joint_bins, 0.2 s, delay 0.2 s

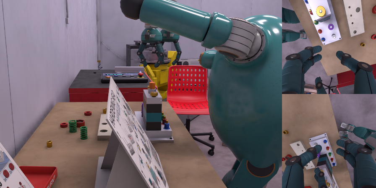R joints 91 43 -51 112 100 -109 -109, 364 -65 263, 0 0 -100, -95 -31 0, 34, tips 0 -26 145, 12 25 147, -12 25 147. L joints 109 45 -75 101 -72 91 89, 401 37 260, -1 0 -100, 99 17 -1, 33, tips 0 26 145, 12 -25 146, -12 -25 147. Torso joints 485. Base. Camera -150 1161 414, 46 -86 -22, -88 -47 1

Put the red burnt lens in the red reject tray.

128 128 128 128 128 128 128 69 128 128 128 128 128 128 128 128 128 128 128 128 128 128 128 128 68 128 128 128 128 128 128 128 128 128 128 127 137 113
